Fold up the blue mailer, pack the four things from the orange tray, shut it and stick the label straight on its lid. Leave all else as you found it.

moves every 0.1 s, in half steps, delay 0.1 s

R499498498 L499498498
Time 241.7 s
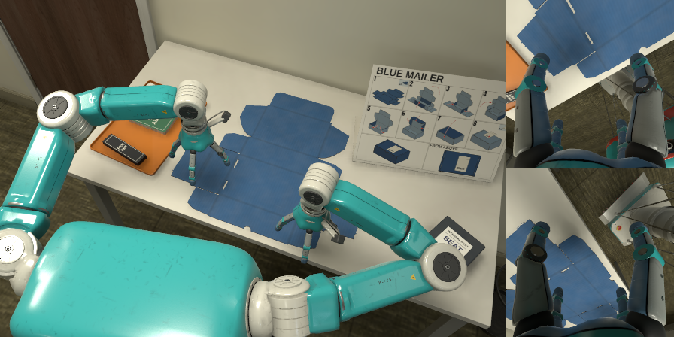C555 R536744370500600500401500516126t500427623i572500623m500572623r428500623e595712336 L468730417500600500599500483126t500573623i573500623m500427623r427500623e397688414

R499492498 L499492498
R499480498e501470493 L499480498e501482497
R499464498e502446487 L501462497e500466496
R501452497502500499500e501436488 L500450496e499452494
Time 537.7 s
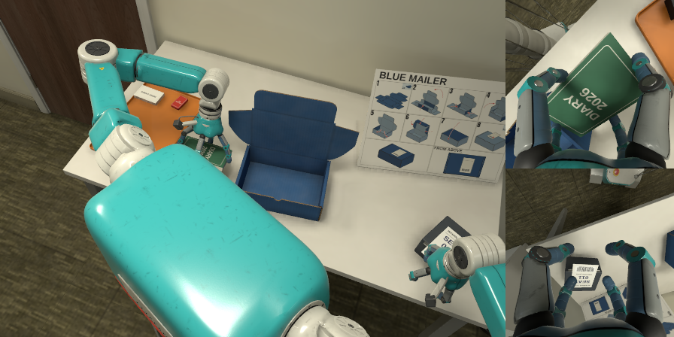C555 R600733340498598520491480598060t500463623i537500623m500537623r463500623e608685257 L476747433480595474405488530126t500574621i546500623m500426622r449500623e416693462

L601494470512496492500i464497490m499540506r537497492
L601496476516494489500i464497490m499540506r537497492
L603496478519494487500i464497490m499540506r537496492
L603496478519496485500i464496490m499540506r537496492
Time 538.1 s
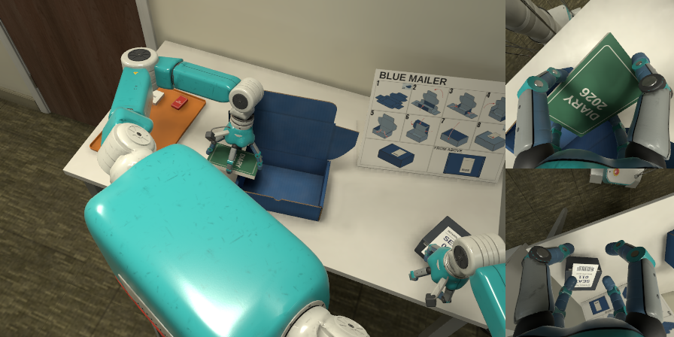C555 R600733340498598520491480598060t500463623i537500623m500537623r463500623e608685257 L495747428486598483404491525126t500574621i546500623m500426622r449500623e439699463

L603496478517496485500i464496490m499540506r537496492
L599498480517494487500i464496490m499540506r537496492
L587514481515496487500i464496490m499540506r537496492
L569534485512498488500t500471505i464496490m499540506r537496492
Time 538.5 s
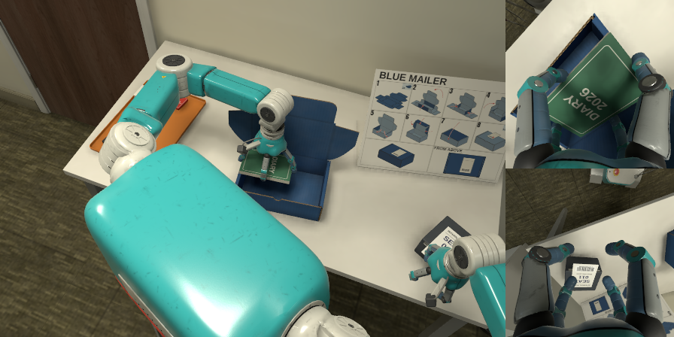C555 R600733340498598520491480598060t500463623i537500623m500537623r463500623e608685257 L518747424496600495402497521126t500574621i546500623m500426622r449500623e458701460

L538554491i464496490m499540506r537496492
L510566496i464496490m499541506r537496492
L498574498i464496490m499541506r537496492
L498572498i464496490m499541506r537496492
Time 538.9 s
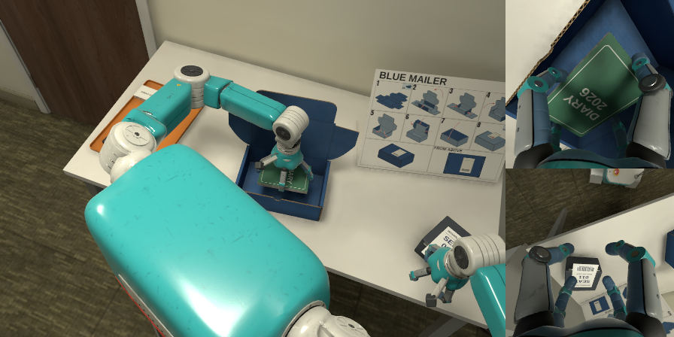C555 R600733340498598520491480598060t500463623i537500623m500537623r463500623e608685257 L525763423500600499402500521126t500574621i546500623m500426622r449500623e461709457

L498554498i464496490m499541506r537496492
L498534498i464496490m499541506r537496492
L498520498i464496490m499541506r537495492
L498514500t500472505i464496490m499541506r537495492
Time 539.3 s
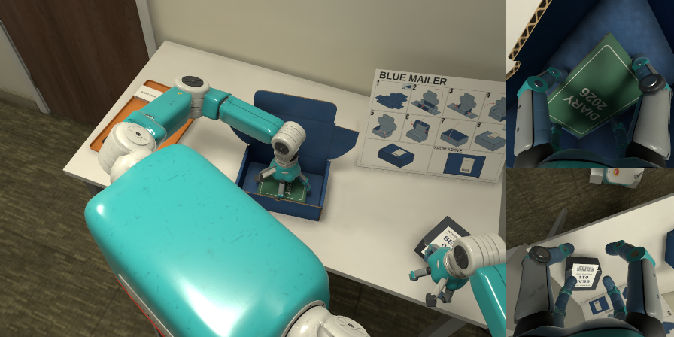C555 R600733340498598520491480598060t500463623i537500623m500537623r463500623e608685257 L525772423500600499402500521126t500574621i546500623m500426622r449500623e461714455

L498508500i464496490m499541506r537495492
Li464495490m499541506r537495492
L500496498i464495490m499541506r537495492
Li464495490m499541506r537495492
